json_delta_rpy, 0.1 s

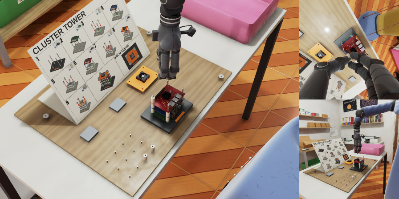R 585 -56 169, -14 18 -97, -91 36 20, 0, tips 0 -10 176, 15 11 178, -15 7 176. Camera -79 463 1088, 51 -35 -78, -57 -82 0

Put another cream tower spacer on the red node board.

{"arm": {"position": {"x": 2.1, "y": -4.1, "z": -0.8}}}
